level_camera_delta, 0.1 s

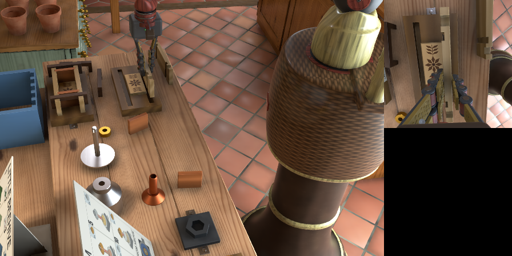R -105 833 1223, 0 100 0, 96 0 27, 13. Base. Camera 941, 3 66 75, 100 -5 0

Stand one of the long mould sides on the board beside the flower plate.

R500505499502500501487 B500500500
